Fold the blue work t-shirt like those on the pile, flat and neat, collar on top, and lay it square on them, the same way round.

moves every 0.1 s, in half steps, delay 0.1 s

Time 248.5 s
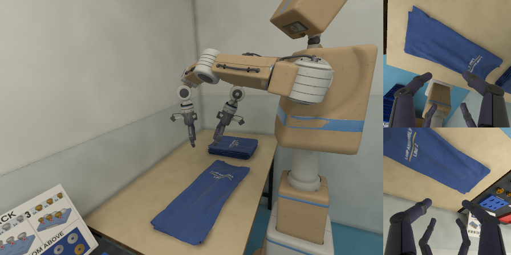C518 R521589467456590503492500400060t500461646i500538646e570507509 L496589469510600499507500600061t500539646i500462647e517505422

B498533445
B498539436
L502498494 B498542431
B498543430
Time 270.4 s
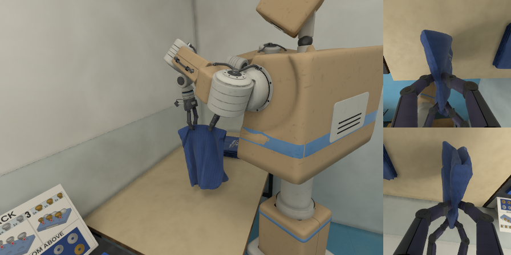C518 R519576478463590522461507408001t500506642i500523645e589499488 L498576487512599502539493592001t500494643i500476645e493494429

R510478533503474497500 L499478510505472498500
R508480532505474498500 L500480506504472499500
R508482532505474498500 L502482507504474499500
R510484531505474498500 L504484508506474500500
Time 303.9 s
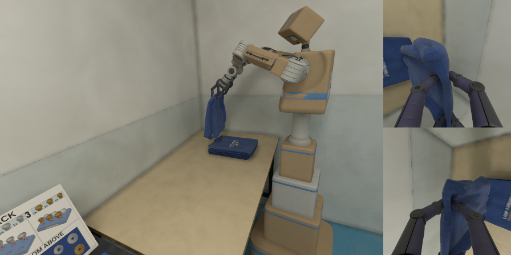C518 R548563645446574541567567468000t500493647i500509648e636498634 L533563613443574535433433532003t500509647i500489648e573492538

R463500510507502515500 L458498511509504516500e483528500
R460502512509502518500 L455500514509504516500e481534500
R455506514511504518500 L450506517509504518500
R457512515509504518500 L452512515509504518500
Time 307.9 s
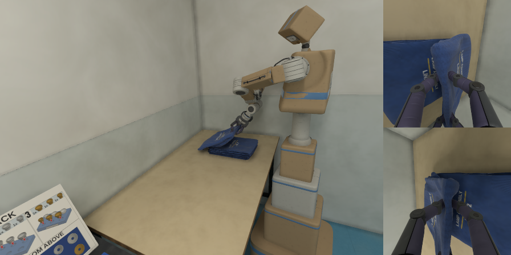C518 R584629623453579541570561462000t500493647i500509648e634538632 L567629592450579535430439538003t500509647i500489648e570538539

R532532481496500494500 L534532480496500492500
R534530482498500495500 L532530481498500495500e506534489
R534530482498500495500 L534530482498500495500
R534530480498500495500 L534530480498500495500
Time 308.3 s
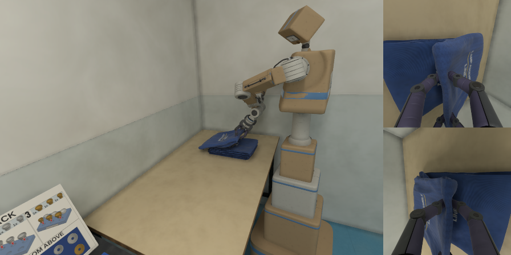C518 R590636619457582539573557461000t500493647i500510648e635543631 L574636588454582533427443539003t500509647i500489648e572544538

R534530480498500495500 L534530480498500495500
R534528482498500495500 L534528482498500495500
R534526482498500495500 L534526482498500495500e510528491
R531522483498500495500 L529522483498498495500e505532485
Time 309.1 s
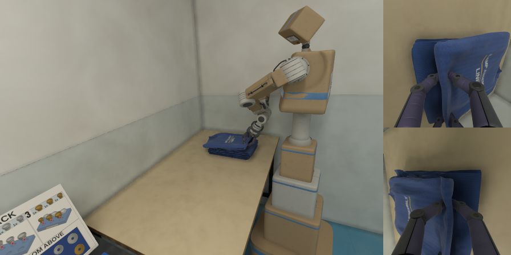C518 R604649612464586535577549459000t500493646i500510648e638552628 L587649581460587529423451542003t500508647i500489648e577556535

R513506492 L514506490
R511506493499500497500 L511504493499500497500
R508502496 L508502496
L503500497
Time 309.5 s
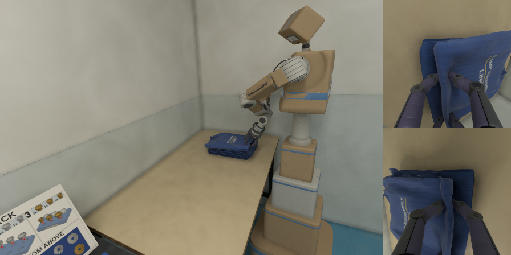C518 R605651611465587534578547458000t500493646i500510648e639553628 L589650580462588528422453542003t500508647i500489648e577557535

R504498499
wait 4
L503498499
R502496501
hold
hold
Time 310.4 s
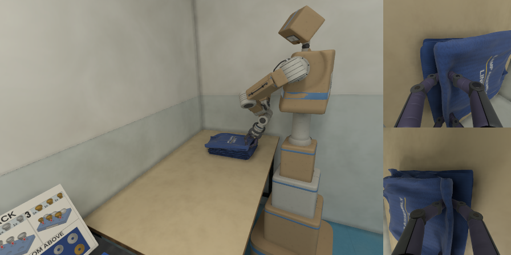C518 R606651611465587534578547458000t500493646i500510648e639553628 L589651580462588528422453542003t500508647i500488648e577557535

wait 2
R503498499 L503498499
R507498498500502500500 L505498498
R511500498 L510498497
R512500496500502500500 L511500498500502500500
R514500496 L511500498
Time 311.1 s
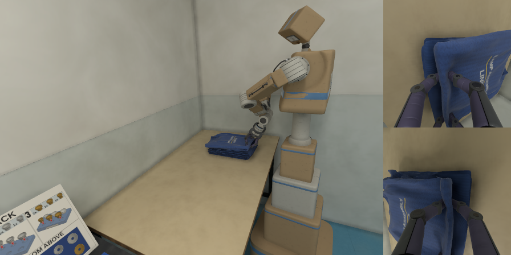C518 R607651611466587534577547458000t500493646i500510648e639554628 L590651580462588529422453542003t500508647i500488648e578557535

R514498496500502500500 L512500496500502500500
R514500496 L512500496
R514500496501502498500 L510500497500502500500
R512498496 L509498499
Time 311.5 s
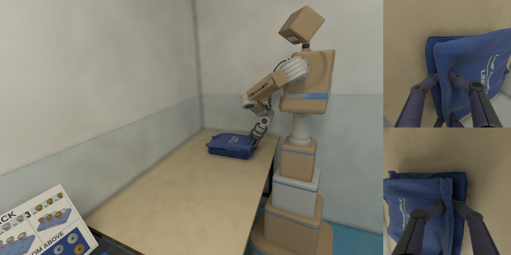C518 R610652610466587535577547457000t500493646i500510648e640555628 L593652580462588529423453543003t500508647i500488648e579558535

R508498496500502500500 L507498498e498506493
Le496506492
R503498499
hold
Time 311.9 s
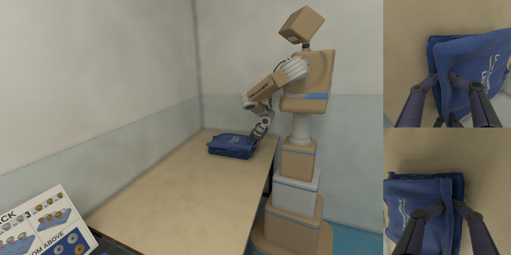C518 R611652610467588535576547456000t500493646i500510648e640556627 L593652580463588529424453544003t500508647i500488648e579559534

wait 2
Rt500522487i500464478 Lt500476487i500537478
Rt500501498i500487493 Lt500498498i500514493
Rt500465504i500529503 Lt500535503i500473502
Rt500448501i500553499 Lt500551500i500450499
Rt500451499i500557498 Lt500549499i500443498
Rt500468495i500547495 Lt500531496i500454495
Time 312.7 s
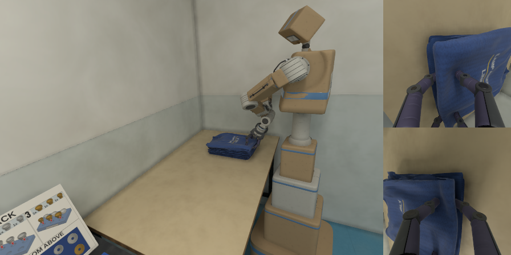C518 R611652610467587535576547456042t500465650i500523649e640556627 L593652580462588529424453544044t500536650i500475649e579559534

Rt500487497i500519496 Lt500513497i500481495
Ri500504499 Li500497499
Li500503501
Lt500499500
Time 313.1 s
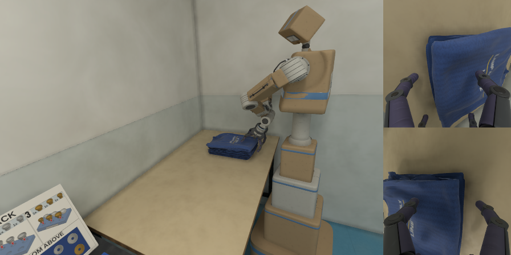C518 R611652610467588535577547456115t500434646i500566646e640556627 L593652580463588529423453544115t500566646i500434646e579560534

Rt500501500 Lt500498500
Ri500499500
Lt500499500
Rt500501500
hold
R503496499 L503496497
R503494497
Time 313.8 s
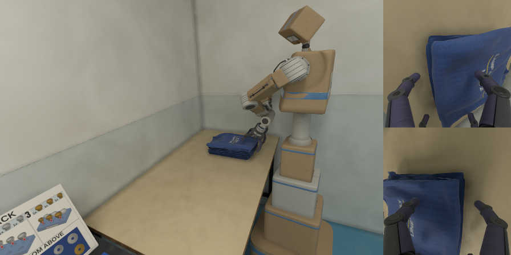C518 R611652610467588535577547456111t500436646i500564646e640556628 L593652579463588529423453544111t500564646i500436647e579560534

R505494498 L505496498
R506496496 L506494496
R508496494 L508494496
R508494494 L508494496
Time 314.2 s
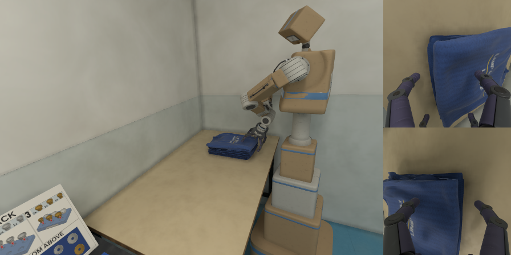C518 R612651610467588535576547456111t500436646i500564646e640556628 L594651579463588529423453544111t500564646i500436647e580560534

R508492494 L508494494
R508492494 L509494492
R508494494 L508494494
R510494495 L508492494
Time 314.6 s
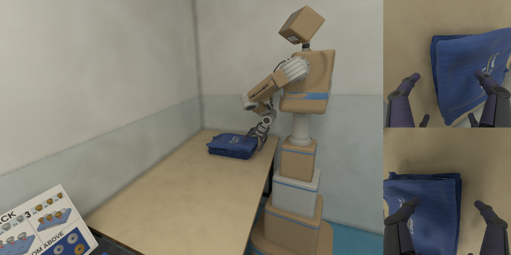C518 R613650609467588535577547456111t500436646i500564646e640556627 L596650578463588529423453544111t500564646i500436647e580560534

R511492493 L510490495
R511490493 L510490495
R510488495 L511488493
R508486494 L509488492
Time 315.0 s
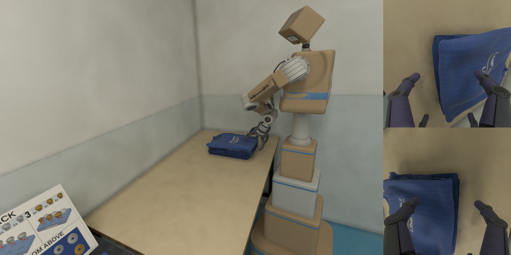C518 R615649608467588535577547456111t500436646i500564646e641557627 L597649577463588529423453544111t500564646i500436647e581561534

R506486496 L504488493
R505484498498498499500 L502484494499500497500
R505478498496498499500e492480510 L503478492
R504472499497498497500e485470512 L501472490498500495500
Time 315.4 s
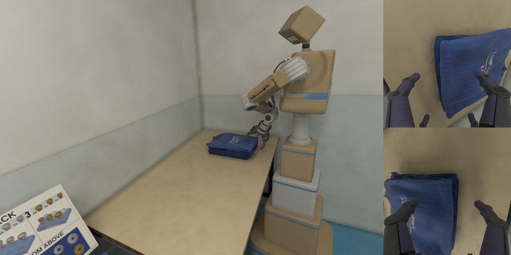C518 R616645607467588533577546456111t500436646i500564646e640555628 L598645576464589529423454544111t500564646i500436647e580561534

R504464499495498496500e483458513 L502464488498500493500e481476506
R504456499493498496500e481446517 L498456489498500493500e480462514
R501450503494496494500e481436519 L495452490496498492500e475450517
R497448508494498492500e484432522 L491448490494498492500e471440517
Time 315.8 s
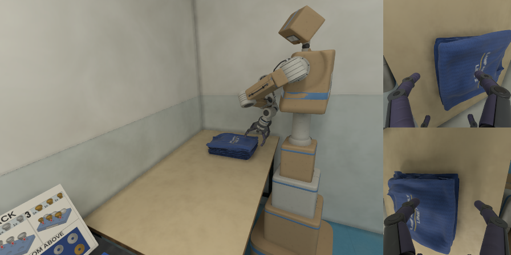C518 R617638608469590529579542455111t500436646i500564646e637548630 L598638574468591528421459545111t500564646i500436647e577556535

R492448512494498492500e488426523 L483446494494500492500e466434512
R485448514494498492500e492422525 L475448498494500492500e463430504
R479448518494500492500e501426528 L470448502494498492500e462424500
R473448523492500491500e511436536 L466448505494498492500e464422494
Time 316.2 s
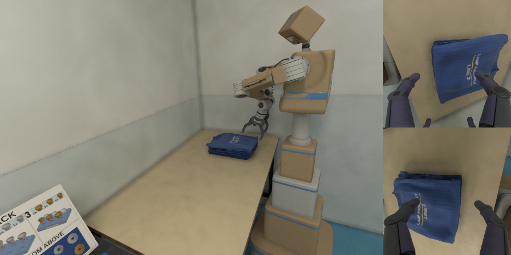C518 R614627611474593524582535455111t500436646i500564646e634532634 L593627573474593524418465545111t500564646i500436647e570542538

R471450524492498491500 L464450507496500492500e466420488
R467450527494498492500 L461450508497500490500e468414483
R468454525494498494500 L459454507495500490500e471430475
R467456522494498494500 L459456507494500492500e472452469
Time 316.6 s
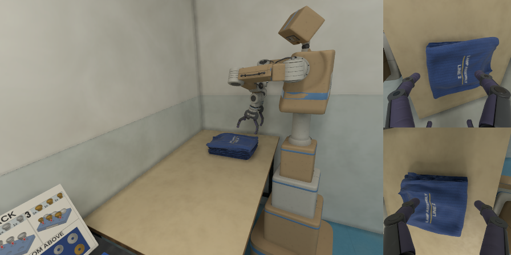C518 R607617616480596520585527454111t500436646i500564646e636520641 L585617575480596521416472546111t500564646i500436647e563524536

R467458522496500492500 L462458506494500492500e476464471
R466460524496500492500 L459460507496498492500e477470469
R468464525494500494500 L458464507496498492500
R466464524496500494500 L455464508496500494500
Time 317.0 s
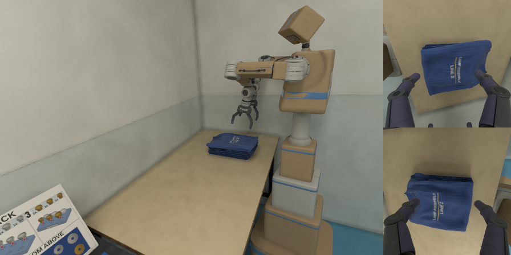C518 R600608622485598515586521454111t500436646i500564646e639512644 L576608577486597518414479546111t500564646i500436647e557515529

R464464526496500494500 L454466510494500494500
R464466526496500494500 L454466512496500494500
R464470524496500494500 L457470508496500494500
R468474521498500495500 L461474508498500495500
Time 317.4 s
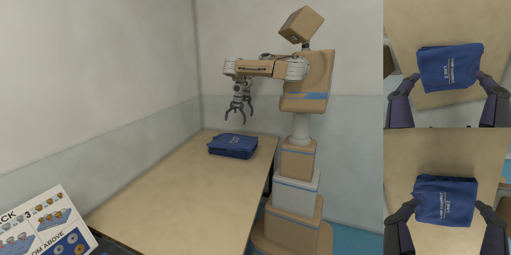C518 R590601628490599511587514453111t500436646i500564646e639507643 L564601580492599513413486547111t500564646i500436647e555509524

R475480517499500497500 L468480506497500497500
R483486513499500497500 L477486505
R489490509499500497500 L484490503498500499500
R494492504 L491492501
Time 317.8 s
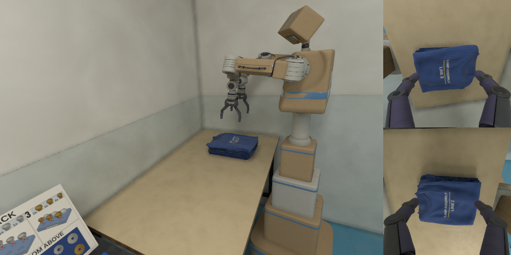C518 R586598631493599510588511453111t500436646i500564646e638506641 L559598581494599512413489547111t500564646i500436647e555508524

hold
hold
R503498499
hold
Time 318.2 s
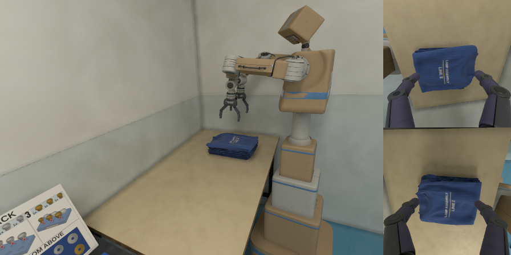C518 R585598632493599510588511453111t500436646i500564646e637506640 L558598581494599511413489547111t500564646i500436647e555508524

hold
hold
hold
hold
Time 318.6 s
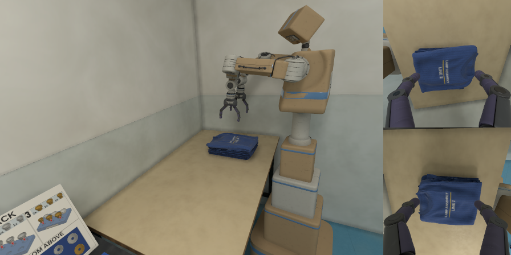C518 R585598632493599510588511453111t500436646i500564646e637506640 L558598581494599511413489547111t500564646i500436647e555508524

hold
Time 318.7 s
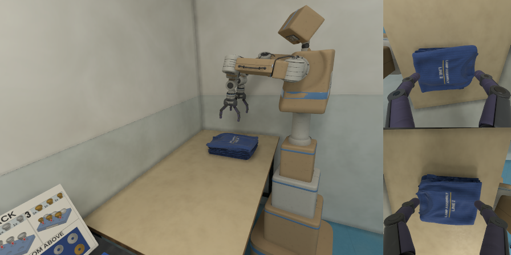C518 R585598632493599510588511453111t500436646i500564646e637506640 L558598581494599511413489547111t500564646i500436647e555508524

hold
hold
hold
hold
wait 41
done
